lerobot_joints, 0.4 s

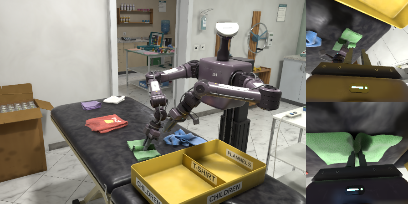R joints 81 14 -96 82 -72 -33 161, 569 -16 858, 44 -4 -90, 11 99 1, 11. L joints 95 60 -90 116 -58 -3 73, 531 135 1020, 42 -41 -81, 89 36 28, 25. Torso joints 722. Base. Camera 1244 1192 1576, -49 -82 -31, -86 51 2
{"right_j1.pos": 80.7, "right_j2.pos": 13.7, "right_j3.pos": -96.4, "right_j4.pos": 81.7, "right_j5.pos": -71.5, "right_j6.pos": -32.6, "right_j7.pos": 161.4, "right_grip.pos": 10, "left_j1.pos": 94.8, "left_j2.pos": 60.4, "left_j3.pos": -89.8, "left_j4.pos": 115.9, "left_j5.pos": -57.9, "left_j6.pos": -3.2, "left_j7.pos": 73.0, "left_grip.pos": 22, "t1.pos": 721.5, "forward.pos": 0.0, "left.pos": 0.0, "turn_left.pos": 0.0}

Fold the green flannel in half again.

{"right_j1.pos": 81.6, "right_j2.pos": 15.8, "right_j3.pos": -94.3, "right_j4.pos": 84.3, "right_j5.pos": -72.6, "right_j6.pos": -31.3, "right_j7.pos": 162.0, "right_grip.pos": 5, "left_j1.pos": 94.9, "left_j2.pos": 60.4, "left_j3.pos": -89.7, "left_j4.pos": 116.0, "left_j5.pos": -57.9, "left_j6.pos": -3.2, "left_j7.pos": 73.0, "left_grip.pos": 22, "t1.pos": 721.2, "forward.pos": 0.0, "left.pos": 0.0, "turn_left.pos": 0.0}
